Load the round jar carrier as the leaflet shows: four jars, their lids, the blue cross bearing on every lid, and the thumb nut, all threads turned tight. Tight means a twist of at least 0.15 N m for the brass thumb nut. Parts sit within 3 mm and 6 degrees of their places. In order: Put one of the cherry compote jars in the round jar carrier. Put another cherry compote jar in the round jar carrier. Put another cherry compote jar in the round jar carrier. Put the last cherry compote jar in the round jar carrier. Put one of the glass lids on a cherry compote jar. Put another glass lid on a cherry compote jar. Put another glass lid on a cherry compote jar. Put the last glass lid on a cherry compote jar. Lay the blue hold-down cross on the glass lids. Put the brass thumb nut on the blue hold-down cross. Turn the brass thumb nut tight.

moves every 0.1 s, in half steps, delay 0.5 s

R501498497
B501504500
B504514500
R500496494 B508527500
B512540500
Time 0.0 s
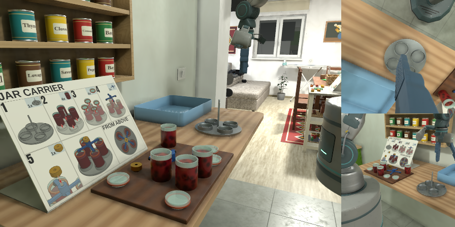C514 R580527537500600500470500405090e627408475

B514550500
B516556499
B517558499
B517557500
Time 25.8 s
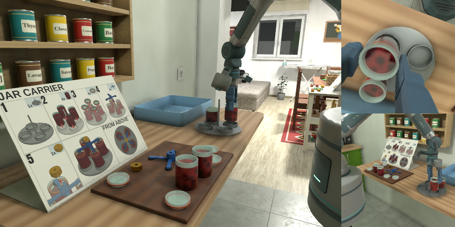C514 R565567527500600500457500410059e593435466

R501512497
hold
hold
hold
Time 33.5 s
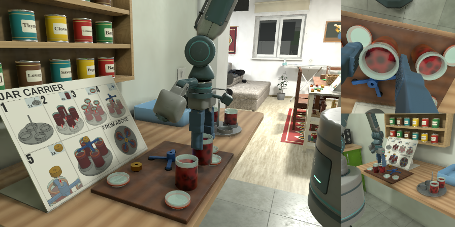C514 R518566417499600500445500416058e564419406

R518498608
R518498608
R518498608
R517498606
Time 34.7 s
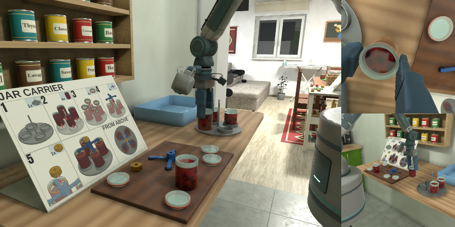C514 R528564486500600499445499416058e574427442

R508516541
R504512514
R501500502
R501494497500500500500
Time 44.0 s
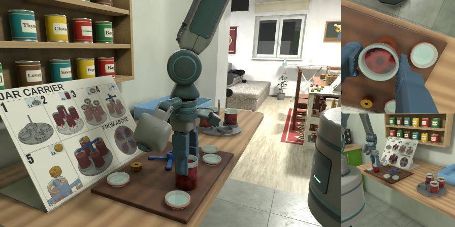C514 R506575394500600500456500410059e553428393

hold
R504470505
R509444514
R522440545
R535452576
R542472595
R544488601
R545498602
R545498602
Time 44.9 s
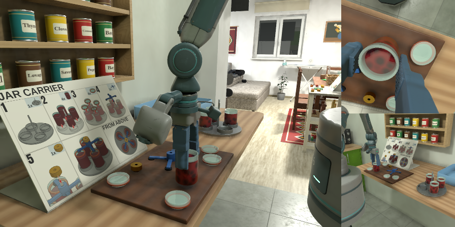C514 R506569395500600500456500410059e557424394

R546498602
R547498602
R548498603
R546498602
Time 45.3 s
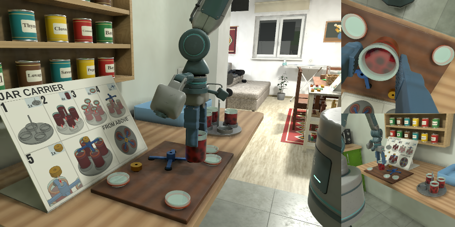C514 R514563413499600499456499410059e565418404

R544498603
R546498602
R546498602
R545498601
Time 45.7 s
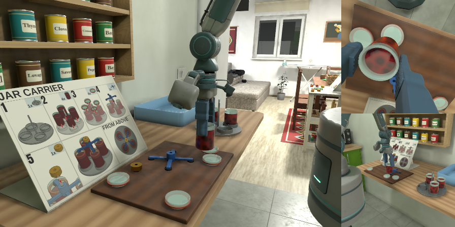C514 R524564435499600500456499410059e570417417

R545498601501500497500
R546498602
R544498603
R543498601
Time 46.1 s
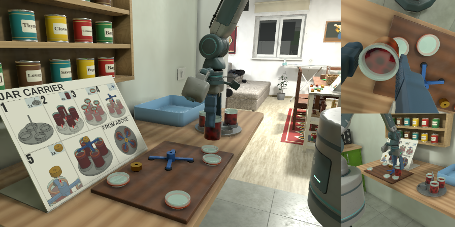C514 R535564461499600500456499410059e577419432

R543498601
R542500595
R533508571
R518516542
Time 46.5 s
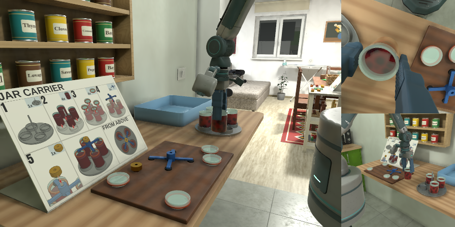C514 R543564480500600499456499410059e581421441

R508514516
hold
hold
hold
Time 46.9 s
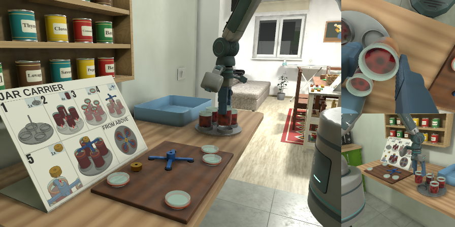C514 R552564502500600499456499410059e587426453

hold
hold
R500496496
hold
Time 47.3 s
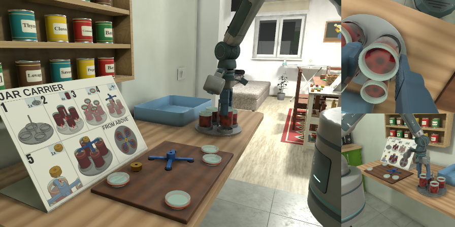C514 R555567508500600500456500410059e587429457

R500496496
hold
hold
hold
R501508497
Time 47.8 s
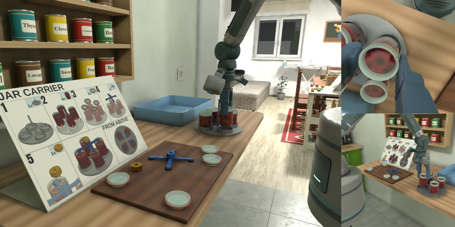C514 R555567508500600500456500410059e587429457

R500520496
R500524496
R501518497
R504514498
R502510499
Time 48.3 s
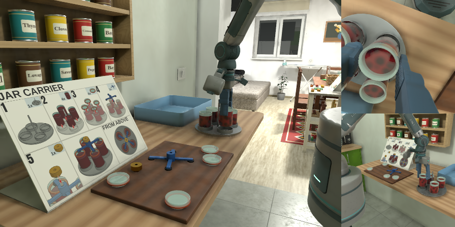C514 R554568507500600500456500410059e587429456

R501504497
hold
hold
hold
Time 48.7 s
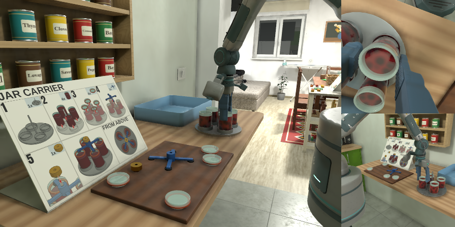C514 R554573507501600500456500410059e585432459

R501498497500500500510
R501498497500500500507
hold
hold
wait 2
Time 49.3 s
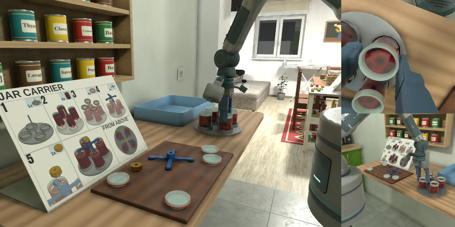C514 R554575507500600500456500410059e585434459

R501492497
R500484496
R501468493
R499452489
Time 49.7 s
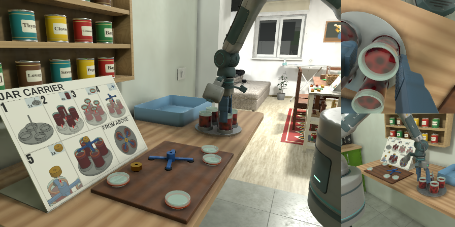C514 R554575507500600500456500410066e585434459

R487442469500506500500
R475446443500510500500
R465472423500514500500
R460502413500516500500
R457516409500518500500
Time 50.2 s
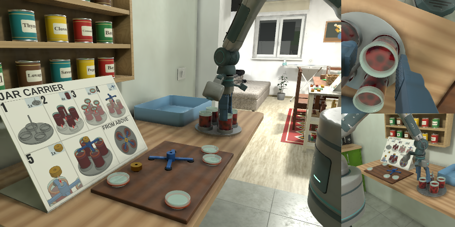C514 R554572507500600500456500410066e585432458

R458518409498518501500
R458518408498516501500
R459518409500516503500
R458518409501518502500
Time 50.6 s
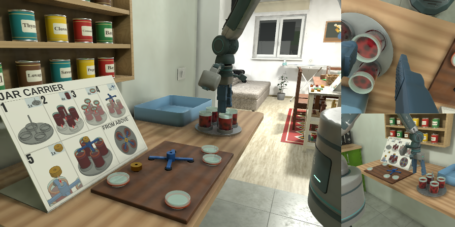C514 R549562496500600500450500413066e585424448

R458516408500518500500
R459516408498516501500
R462518415499516501500
R475526441499512501500
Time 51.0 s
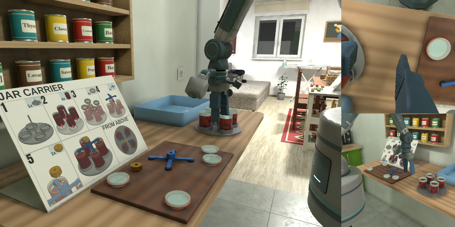C514 R540567477501600500439500421066e577423440

R486530468
R497520489499502501500
R500504497
hold
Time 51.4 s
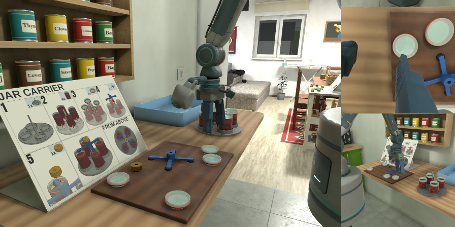C514 R530571457500600501429501429066e569424431

hold
R501516499
R501536501
R501544501
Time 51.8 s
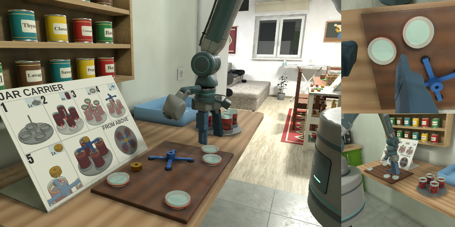C514 R526577449500600500425500434066e563427428

R503538500
R504520501
R506504503
hold
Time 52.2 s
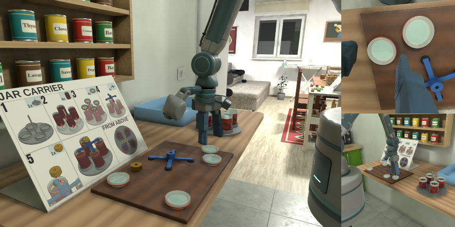C514 R526579449500600500425500434066e561430430

hold
R501498499500500500479
hold
hold
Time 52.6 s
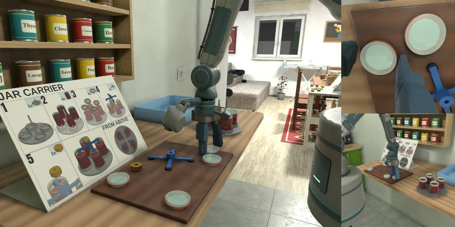C514 R526586449500600500425500434066e558434432

hold
hold
hold
hold
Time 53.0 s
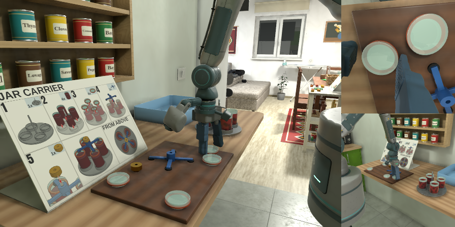C514 R527586450500600500425500434066e559434432

hold
R501474501
R502446507
R507424525500498500500
R513418546500496500500
R515428570500494500500
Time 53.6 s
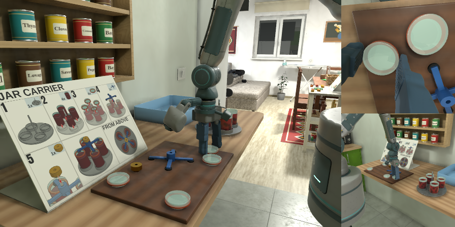C514 R527586450500600500425500434057e559434432

R519446588500492500500
R520460598501492499500
R520464600501494499500
R520464599501494499500
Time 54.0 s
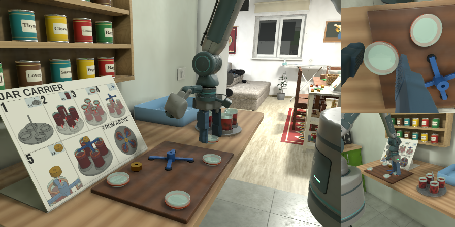C514 R527574454500600500426500433056e564427430

R520464598501492499500
R520466597503492500500
R521466597501494501500
R520464597500494500500
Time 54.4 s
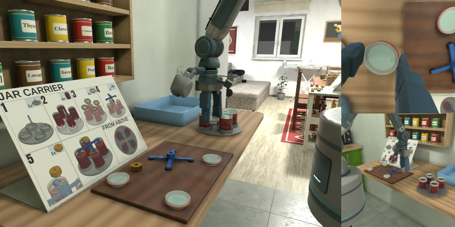C514 R532562476500600499430499428056e576422438

R520464599502492499500
R521464598502492499500
R521464597503492500500
R519474597503492500500
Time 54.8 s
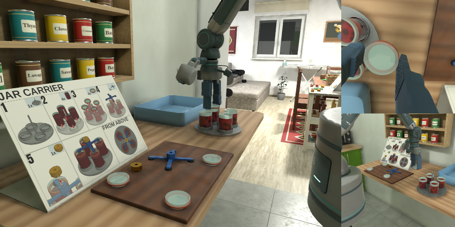C514 R535556495500600500434499425056e580424444

R519488596502494499500
R518522577500496500500
R512552551501496502500
R505562524
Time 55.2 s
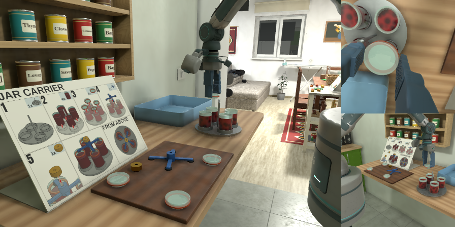C514 R540549517500600499438499421056e584428453

R502552506
R500528497
R502506496
hold
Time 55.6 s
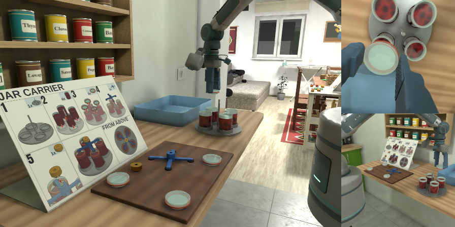C514 R544552537500600499442499419056e585441466

hold
R500498497505500494500
R500500497512500489500
hold
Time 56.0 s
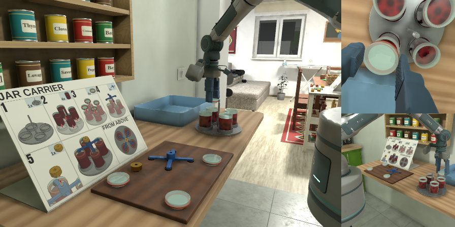C514 R544560538499600500442499418056e584445468

hold
R503496498
hold
R501496497502500499500
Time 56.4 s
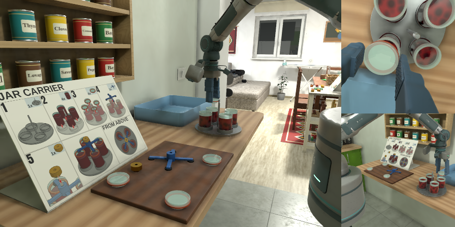C514 R544560539502600502442503418056e584444468

hold
R502502496
R502512496
R501520494
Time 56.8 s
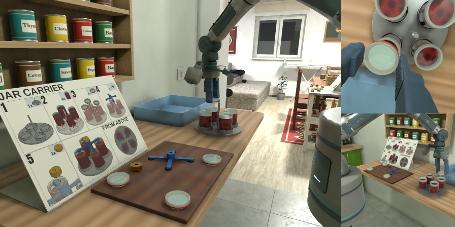C514 R544560538504600505442506419056e583444467

R499522496
R501520494
R501516494
R499512496
